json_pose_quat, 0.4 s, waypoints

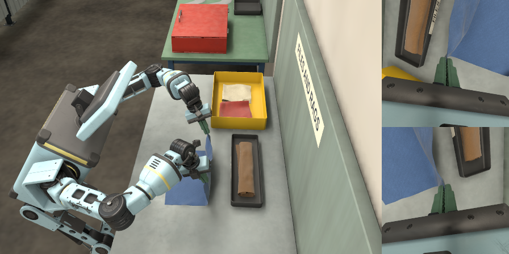R 639 -147 144, 37 17 -91, 93 -2 37, 2. L 628 147 140, 38 -14 -91, -92 -11 -37, 2. Base. Camera 706 -1137 1276, -9 75 -65, 100 9 -3
{"right": {"position": [0.639, -0.147, 0.144], "rotation": [0.074, 0.686, 0.697, 0.195], "gripper": 0.002}, "left": {"position": [0.628, 0.147, 0.140], "rotation": [0.078, -0.721, 0.661, -0.193], "gripper": 0.002}, "base": [0.000, 0.000, 0.000]}

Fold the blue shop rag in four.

{"right": {"position": [0.597, -0.149, 0.142], "rotation": [0.092, 0.686, 0.687, 0.222], "gripper": 0.000}, "left": {"position": [0.586, 0.145, 0.139], "rotation": [0.096, -0.719, 0.654, -0.217], "gripper": 0.001}}
